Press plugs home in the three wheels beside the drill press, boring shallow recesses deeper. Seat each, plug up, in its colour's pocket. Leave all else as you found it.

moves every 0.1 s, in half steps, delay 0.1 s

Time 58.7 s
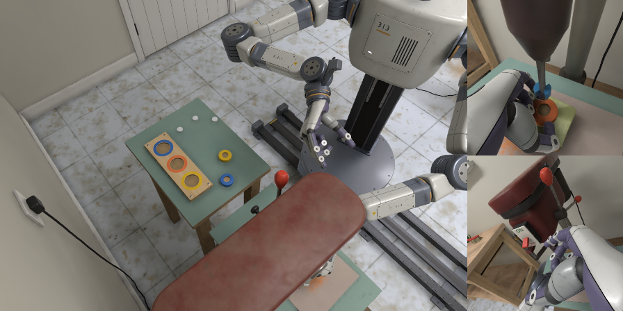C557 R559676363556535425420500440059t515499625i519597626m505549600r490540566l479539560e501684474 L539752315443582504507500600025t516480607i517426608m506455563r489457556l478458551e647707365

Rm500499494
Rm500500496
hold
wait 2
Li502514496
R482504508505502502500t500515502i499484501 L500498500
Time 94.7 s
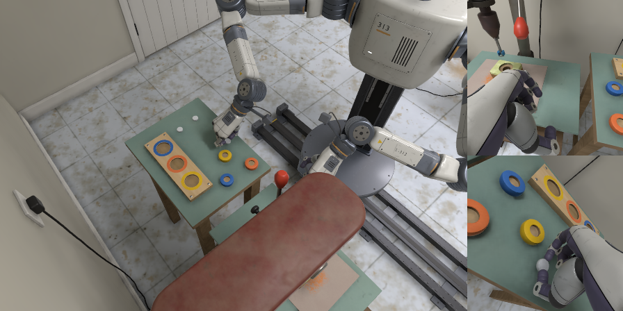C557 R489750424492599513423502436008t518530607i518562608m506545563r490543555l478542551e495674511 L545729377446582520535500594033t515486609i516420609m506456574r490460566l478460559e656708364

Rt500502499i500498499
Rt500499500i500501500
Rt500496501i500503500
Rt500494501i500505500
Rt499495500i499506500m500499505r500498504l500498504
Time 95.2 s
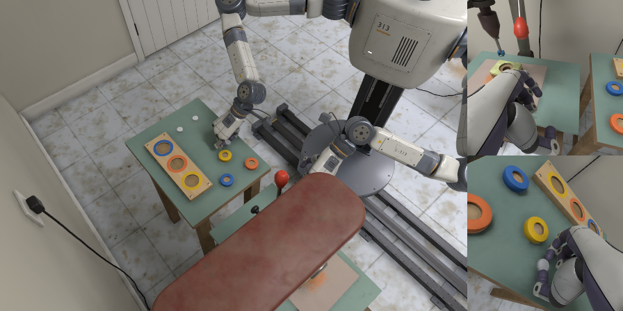C557 R489752424492599514423503436010t517530607i518563608m506545563r490543555l478542551e495675510 L545729377446582520535500594033t515486609i516420609m506456574r490460566l478460559e656708364

Rm500498507l500499503
Rt500500499m500498507r500498507l501498506
Rm500499507l500500503
R500500500492500498500r500500503l500500503
R500500500481500495500r500500502l500500502
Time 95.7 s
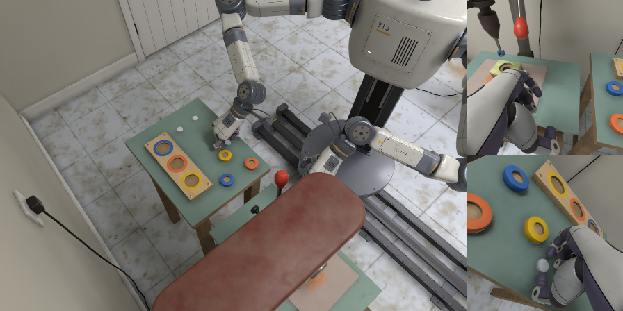C557 R489752424492599514423503436016t517525607i517569608m506543571r490541562l478540556e495675510 L545729377446582520535500594033t515486609i516420609m506456574r490460566l478460559e656708364

R499500503476500493500r500500502
R501500502478500494500m500500501r500500502
R500500500486500496500r500500502l500500501
hold
Rr500499501
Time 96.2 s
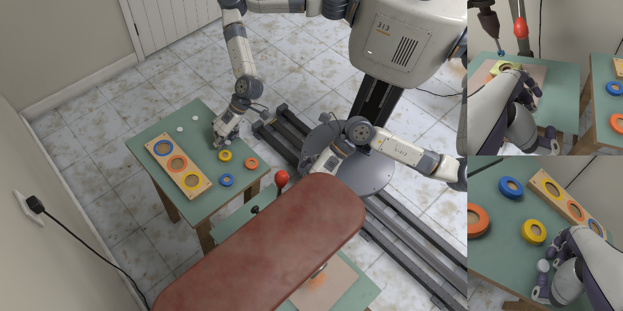C557 R489752424497600498423496436016t517525606i517569608m506543574r490541565l478540558e497675518 L545729377446582520535500594033t515486609i516420609m506456574r490460566l478460559e656708364

Rl501499501
hold
R500502500
R499506498
R497506499t500505500i501495500
hold
Ri501495500
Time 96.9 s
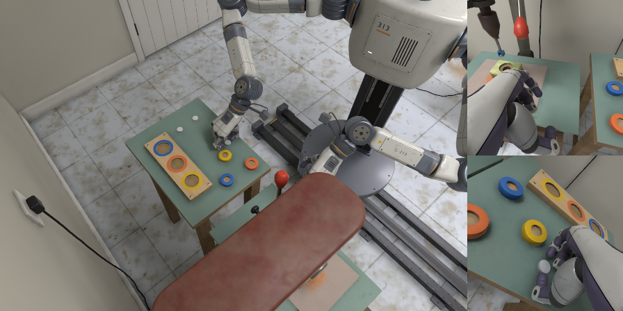C557 R489753423497600498423496436016t517525606i517569608m506543574r490540566l479539559e497676518 L545729377446582520535500594033t515486609i516420609m506456574r490460566l478460559e656708364

R500500500i500495500
hold
Rt500498499i500499499
Rt500501499i500497498m500500498r500500499l500500499
Rt501504498i501495497m500500497r500500497l500500497
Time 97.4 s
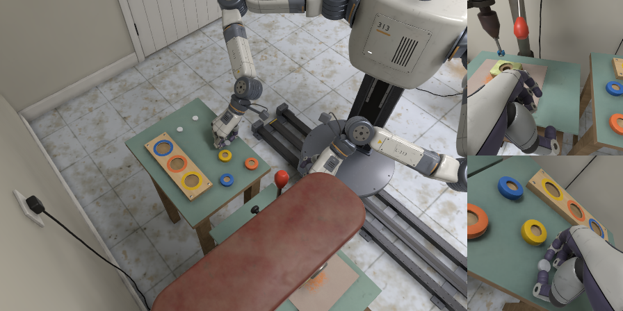C557 R489753423497600498423496436009t517529606i518562608m506543574r490540566l479539559e497676518 L545729377446582520535500594033t515486609i516420609m506456574r490460566l478460559e656708364

R500494500t501506498m500500497l501500497
R500480500t501507498i501493498m500500497r500500497
R499462498m500500497r500500497l501501498
R500446496t500507497i501492497m500500497l500500498
R495448491494504497500m500500497r500500497l500500498
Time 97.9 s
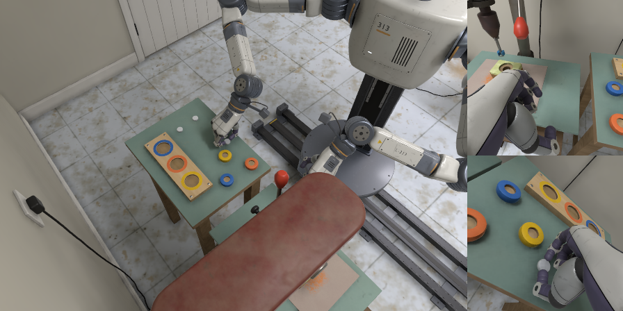C557 R489749423497600498423496436007t518530607i518562608m507543570r490540562l479539556e497674518 L545729377446582520535500594033t515486609i516420609m506456574r490460566l478460559e656708364

R491464484485512490500m500500497r500500497l500500498
R487482477478518485500
R486496471474522482500m500500497r500501497l500501498
R486508471475520484500
R489524476482516487500e498506488
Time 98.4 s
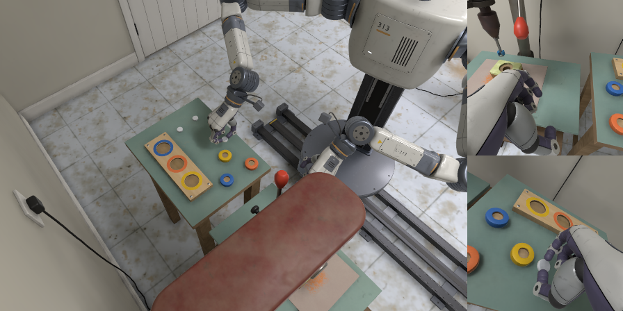C557 R488741419503599486417495444007t518530607i518562608m507543566r490540559l479540553e497673520 L545729377446582520535500594033t515486609i516420609m506456574r490460566l478460559e656708364

R492528486488510491500m500501498r499501499l500501499
R496520493494504497500
hold
Rm500501500r500502499l500501499
hold
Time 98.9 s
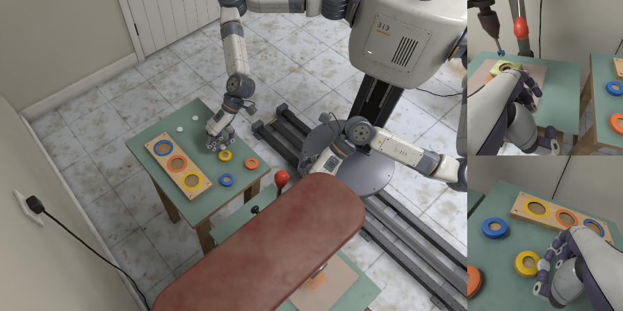C557 R486746414510596474412496453008t518530607i518562608m507544563r490541557l478541552e497675518 L545729377446582520535500594033t515486609i516420609m506456574r490460566l478460559e656708364

hold
R510506476501500497500
R518512458500502496500
R514514463
R502512487
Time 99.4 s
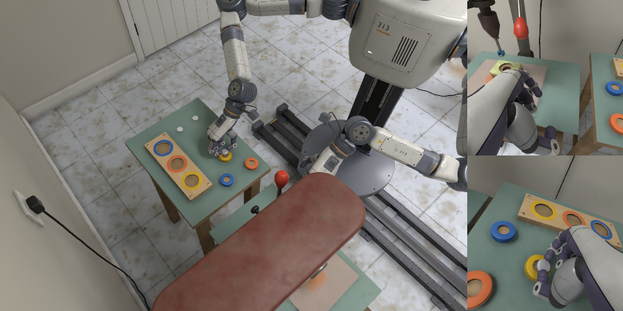C557 R488747409511596474411498454008t518530607i518562608m507545563r490543556l478542551e496676514 L545729377446582520535500594033t515486609i516420609m506456574r490460566l478460559e656708364

R497508502504500503500
R496506505509500504500
R497504502517500506500
R500502500526498510500
R500502500532498512500
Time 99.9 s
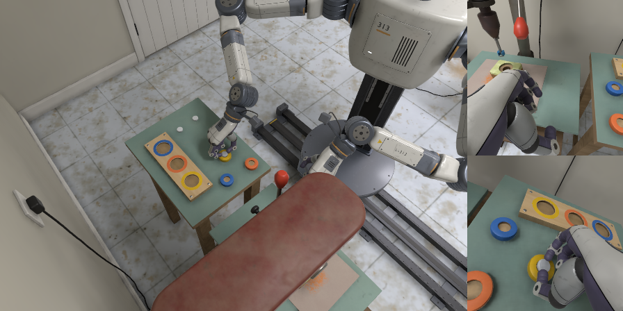C557 R487749409509598480411498454008t518530607i518562608m507545563r490543556l478542551e496677510 L545729377446582520535500594033t515486609i516420609m506456574r490460566l478460559e656708364

R500504500533500514500
R500506500527500512500
R500506500522500511500t499505498i501494497
R500504500513500507500t500502499i501498499
R500502500t500499500i500501500
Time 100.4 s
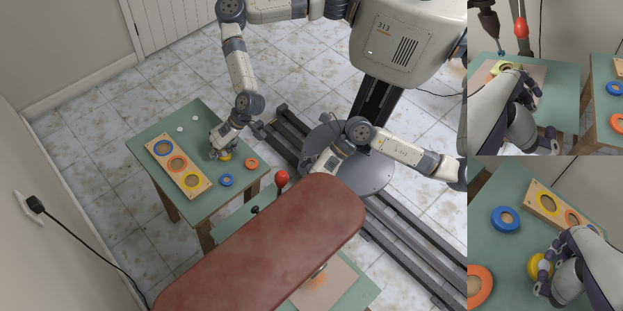C557 R487749410498600504412500453008t518530607i518562608m507545563r490543556l478542551e495676499 L545729377446582520535500594033t515486609i516420609m506456574r490460566l478460559e656708364

R500498500t500496500i500503500
R498492501t500494501i499505500
R497486499497500502500t498484502i498518500m500499505r500498504l500498503
R494484497493500504500t497482510i497521512m500500506r500499504l500499503
R490484494491500505500t497483512i498516511m500500506r500498507l501498506e499490503
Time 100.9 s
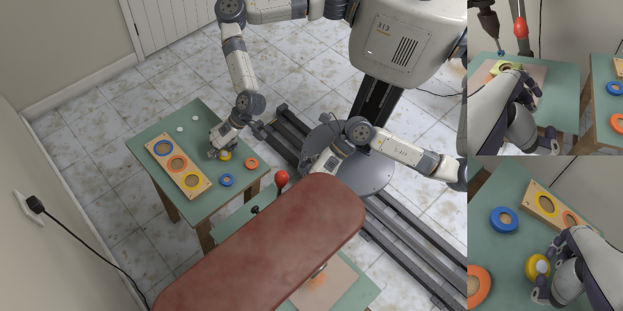C557 R487747410496600505412499453024t517520608i517574609m507544565r490542558l478541552e495676498 L545729377446582520535500594033t515486609i516420609m506456574r490460566l478460559e656708364

R488484495494500506500i499509510m500500506l501499503
R490486494494500506500t498496505i500503503m500499505r500500504l501498504
R490490494493500504500r500500502
R487490493491500505500t500500501m500500502r500500502l500499502
R485490494492500507500t501500500r500500502l500500502
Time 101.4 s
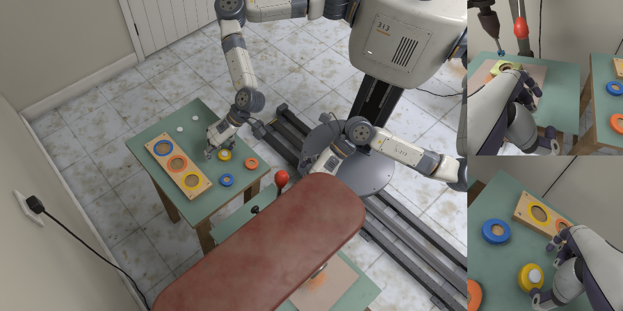C557 R484744408492600499412492453044t513507620i515587621m507544573r490541564l479539558e495674499 L545729377446582520535500594033t515486609i516420609m506456574r490460566l478460559e656708364

R487490493494500506500r500500502
R487492493493500504500
hold
hold
hold
